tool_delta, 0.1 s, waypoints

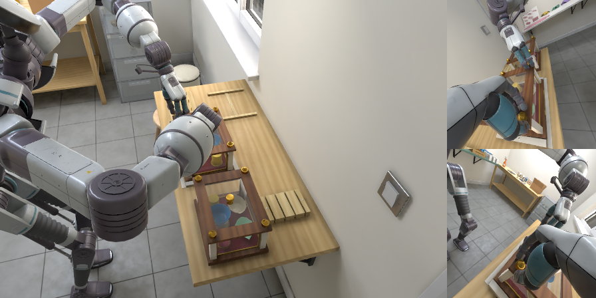R -127 897 918, 1 100 1, -51 0 86, 24, tips 21 35 153, 34 80 154, 9 80 154. L -193 896 1141, -1 100 0, -69 -1 73, 23, tips 21 -36 153, 34 -79 154, 9 -80 154. Base. Camera 1067, 1 70 72, 100 -1 0

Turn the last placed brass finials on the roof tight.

R500501501500501451499t500499500i500499500m500499500 L500500500501499449501t500501500i500500500m500501500 B500500500
